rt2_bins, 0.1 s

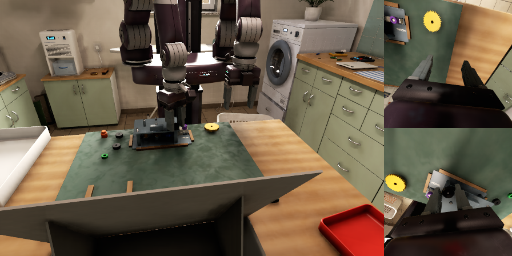R 371 -73 85, 0 0 -100, 57 -82 0, 34. L 380 133 147, 0 -2 -100, 1 100 -2, 70. Base. Camera 1026 -135 444, -86 15 -49, 17 99 1

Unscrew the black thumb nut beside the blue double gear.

0 128 128 128 128 128 128 198 128 128 128 128 128 128 65 128 128 128
